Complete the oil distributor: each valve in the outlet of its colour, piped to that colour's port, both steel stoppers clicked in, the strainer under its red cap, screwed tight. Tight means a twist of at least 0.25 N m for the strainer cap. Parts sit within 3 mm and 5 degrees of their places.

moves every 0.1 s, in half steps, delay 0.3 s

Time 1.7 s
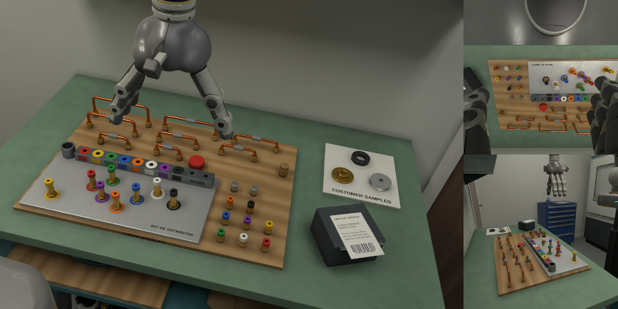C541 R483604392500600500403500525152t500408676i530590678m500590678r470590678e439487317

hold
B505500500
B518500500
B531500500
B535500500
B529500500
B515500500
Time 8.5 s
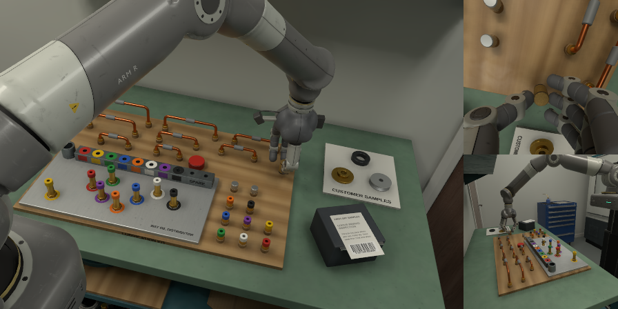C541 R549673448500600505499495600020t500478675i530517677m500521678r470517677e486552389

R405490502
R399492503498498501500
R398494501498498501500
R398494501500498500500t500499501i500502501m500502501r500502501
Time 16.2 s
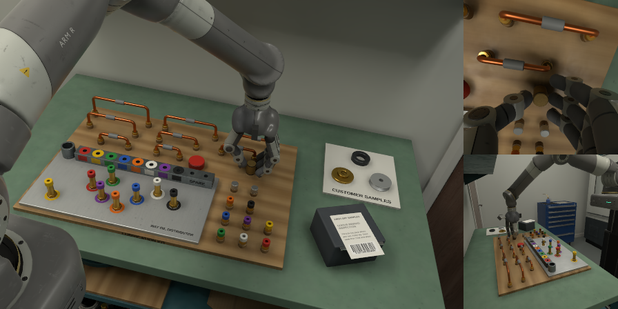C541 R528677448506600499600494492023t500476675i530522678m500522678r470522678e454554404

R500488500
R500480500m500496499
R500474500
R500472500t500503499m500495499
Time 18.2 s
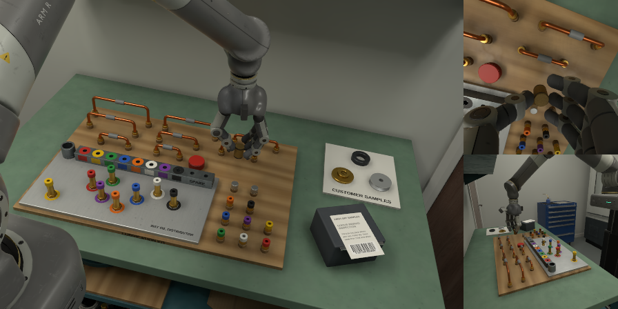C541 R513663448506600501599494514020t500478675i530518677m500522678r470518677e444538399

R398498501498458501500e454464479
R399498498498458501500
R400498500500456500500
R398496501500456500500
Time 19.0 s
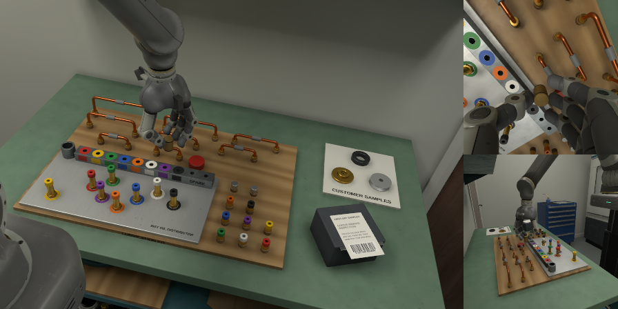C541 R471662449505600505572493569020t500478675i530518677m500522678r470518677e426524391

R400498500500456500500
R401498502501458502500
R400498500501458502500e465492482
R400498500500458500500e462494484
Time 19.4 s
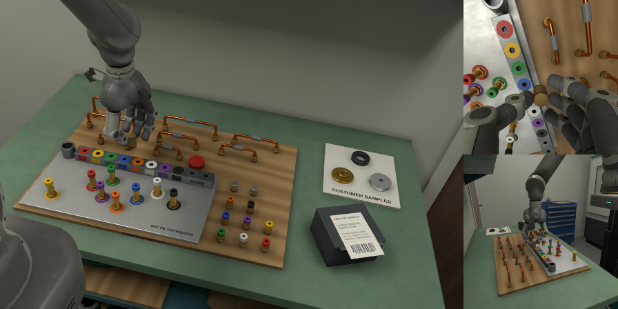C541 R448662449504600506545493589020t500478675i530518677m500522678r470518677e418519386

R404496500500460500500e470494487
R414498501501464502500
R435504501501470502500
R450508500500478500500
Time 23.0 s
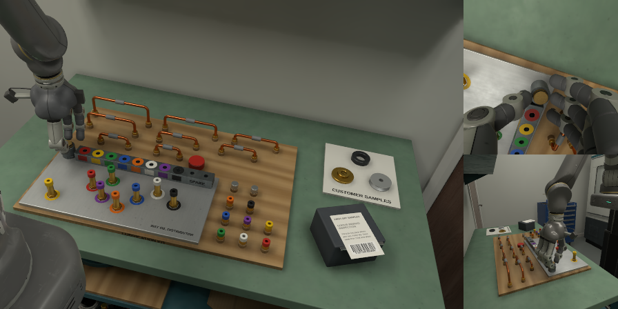C541 R410671450500600508490492599030t500473675i530523677m500526679r470523677e405523385

hold
R500492500t500499501
R502482499t500495501i500505500m500503500r500505500
R509472500500504500500t500490500i500510500m500509499r500510500
R518468499497508499500
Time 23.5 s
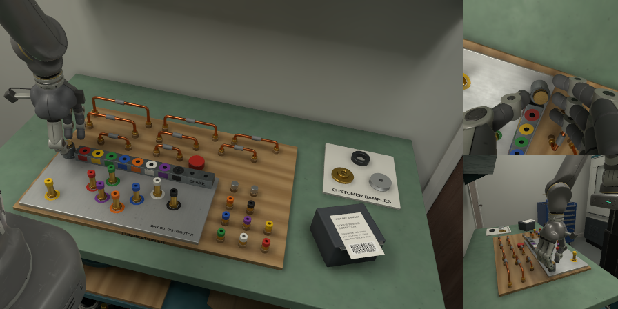C541 R410671450500600508490492599032t500472675i530526678m500527679r470526678e405522385

R538474500497516499500t500493500
R561484503498526501500m500503500
R583494502498536501500
R597500502497542499500
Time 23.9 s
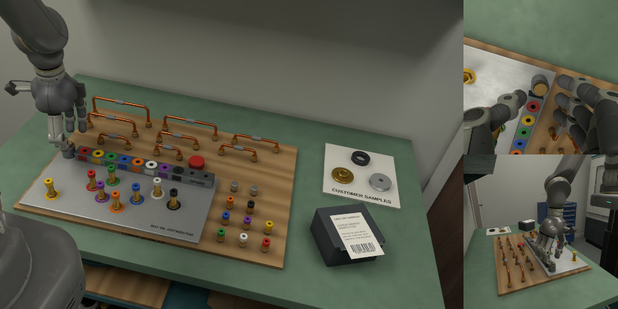C541 R413665449500600507495493600048t500464676i530535678m500535678r470535678e406519382

R601504502496544500500
R604504502496544502500e531516519
R606504502498544501500
R605502500498544501500
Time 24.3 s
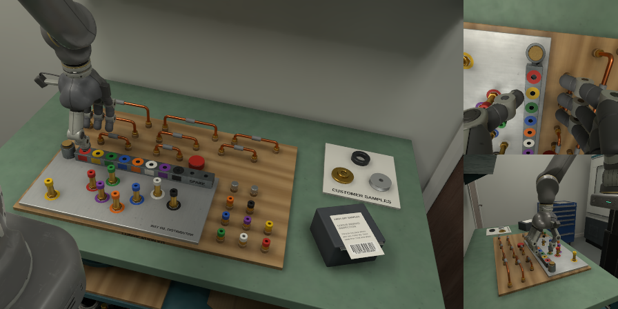C541 R432664450502600505524495597051t500462676i530536678m500536678r470536678e413520386

R604502503498544501500
R606504502498544501500
R604504503498544501500
R603506501498544501500
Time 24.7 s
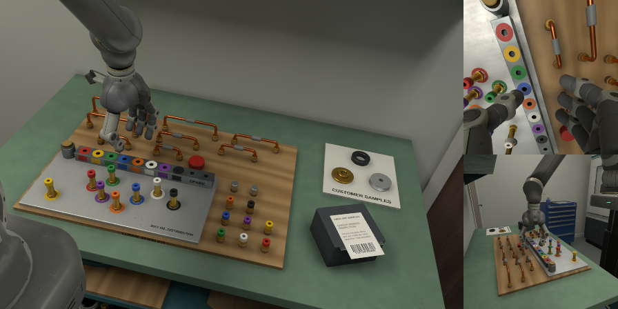C541 R455665450502600502555497583051t500462676i530536678m500536678r470536678e422524390

R594516501499540503500
R585526501501536502500
R564530501500528500500
R543530499500520500500
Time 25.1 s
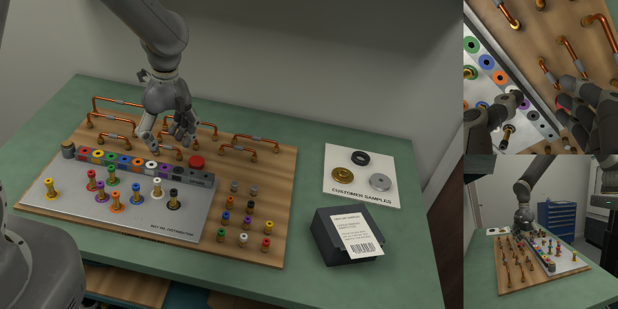C541 R478666450501600500580499560051t500462676i530536678m500536678r470536678e432531396

R523526501
R510520501502504499500
hold
R499502498
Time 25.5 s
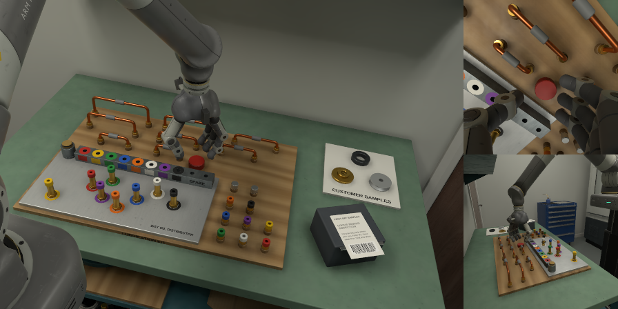C541 R491673451500600499590500543051t500462676i530536678m500536678r470536678e439538400

hold
hold
R499506503
R499514503e498514508
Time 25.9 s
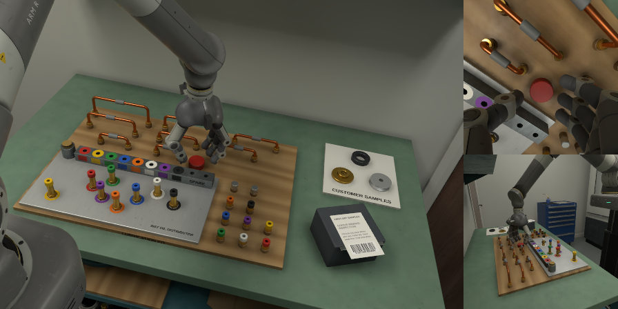C541 R492675451500600500590500543051t500462676i530536678m500536678r470536678e439539400

R501520502e499518510
R501522502
R502520499
R500514500t500504500i500496500m500496500r500496500
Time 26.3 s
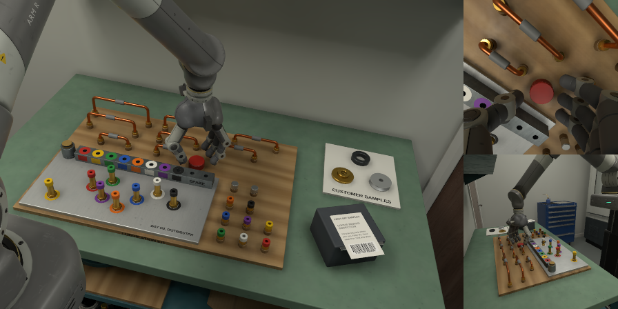C541 R492677451500600500590500543051t500462676i530536678m500536678r470536678e439541401

Rt500505500i500495500m500495500r500495500
Rt500505500i500495500r500495500
Rt500505500i500495500m500495500r500495500
Rt500505500i500495500m500496500r500495500
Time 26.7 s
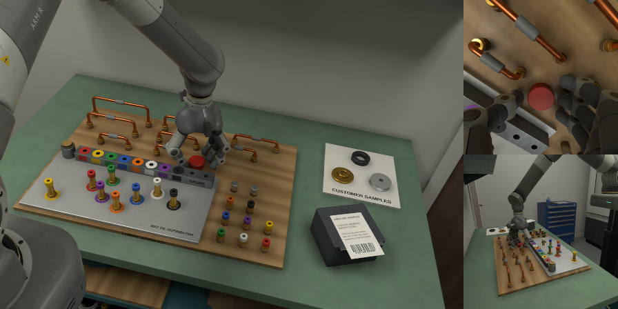C541 R492681451500600500590500543049t500463676i530535678m500535678r470535678e439543402

Rt500502500i500499500m500499500r500499500
Rt500505499i500499500m500498500r500499500
Rt500505498i500499499m500497499r500499499
Rt500507498i500497499m500495499r500497499
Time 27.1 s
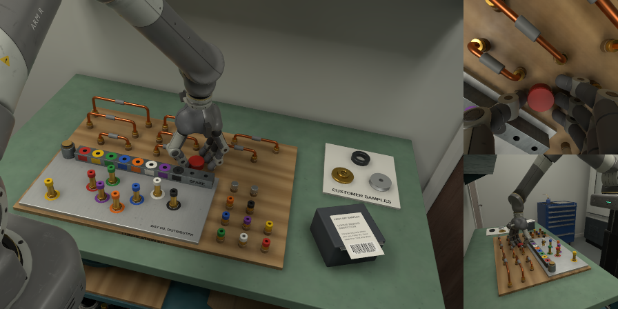C541 R492681451500600500590500543040t500468676i530529678m500531678r470529678e439543402

R500492500
R500482500500498500500t500504499
R497470499500496500500m500494499
R493460499500490500500
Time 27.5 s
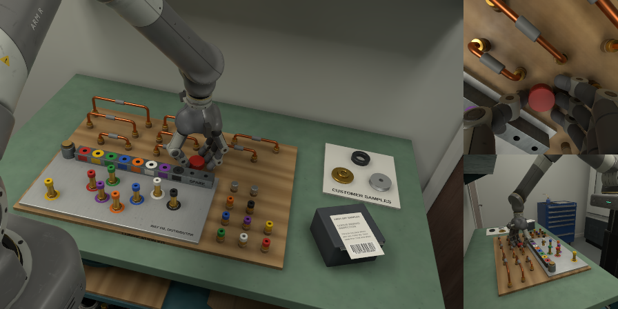C541 R492680451500600500590500543038t500470675i530527677m500531678r470527677e439543402

R479458500498472501500
R468462499498454501500
R459468500500442500500
R456472499500436500500
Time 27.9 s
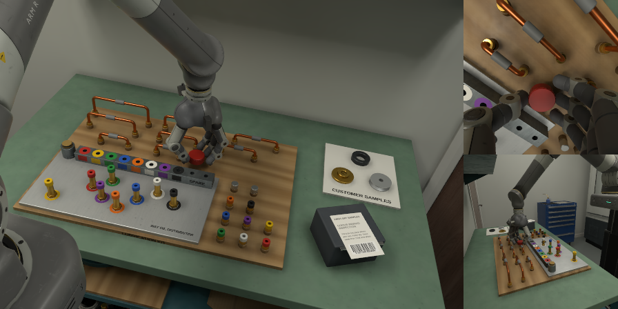C541 R491674451500600500589499546038t500470675i530526677m500532678r470526677e438539400

R454480500498436501500
R454488500498436501500
R454494500500436500500
R455496497500436500500
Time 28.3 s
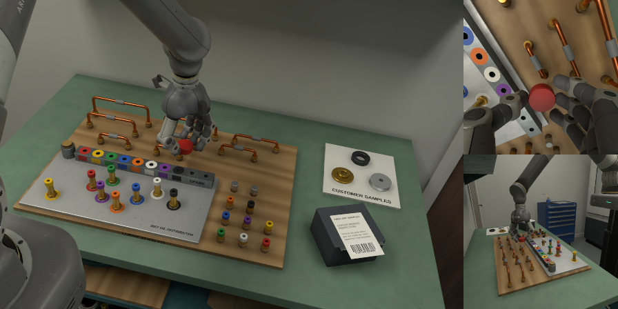C541 R482667451500600501561499579038t500470675i530526677m500532678r470526677e437530395

R454496500498436501500e494488489
R454498500498436501500e493490492
R453500501500436500500
R454498500500436500500
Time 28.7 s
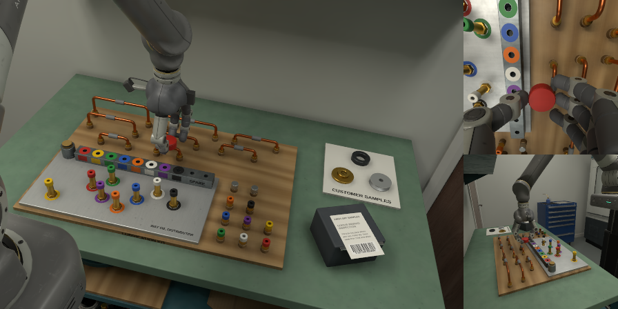C541 R472665451500600500516499599038t500470675i530526677m500532678r470526677e437525392

R455498497498436501500
R454498500500436500500
R454498500500436500500
R456498499500436500500
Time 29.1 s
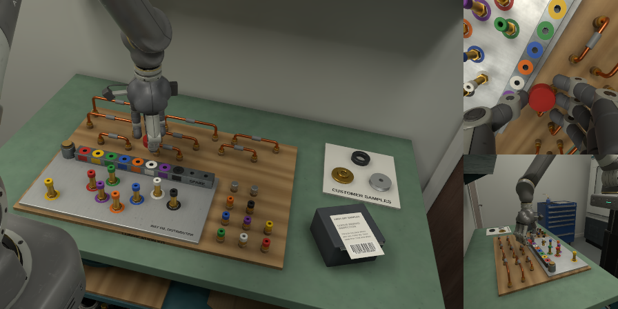C541 R461665451500600500460500592038t500470675i530526677m500532678r470526677e437522389

R456498499501436502500
R454498500499436503500
R454496500498436501500
R454498500500436500500
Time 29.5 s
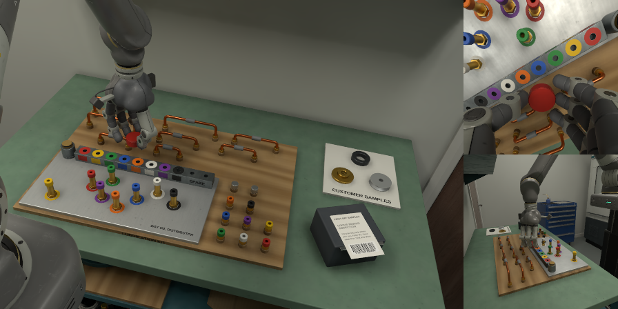C541 R450664451500600500421500561038t500470675i530526677m500532678r470526677e437520388

R453498498500436500500
R456498499500436500500e492498498
R454498500500436500500
R452498499500436500500
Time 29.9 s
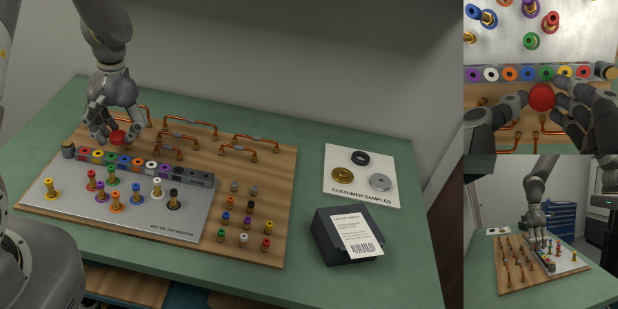C541 R441664451500600500402500521038t500470675i530526677m500532678r470526677e438519387

R456498499500436500500
R456498499500436500500
R454498500500436500500
R454498500500436500500t500503500m500493498
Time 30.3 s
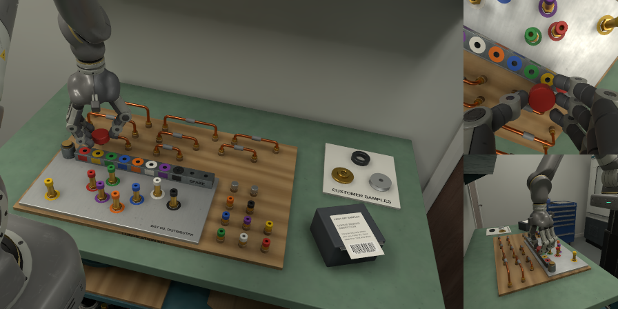C541 R431664450500600500404500471038t500470675i530526677m500532678r470526677e437519387

R454500500501436502500
R456502499499438503500
R459506500500442500500
R463512500500448500500
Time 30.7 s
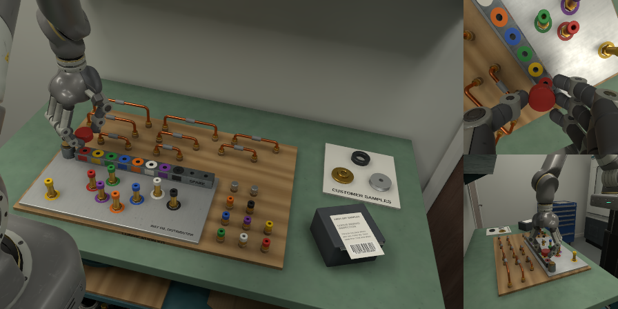C541 R420663450500600500436500424038t500470676i530526677m500531678r470526677e437520388

R474516498500466500500
R491516500500484500500
hold
R500502500
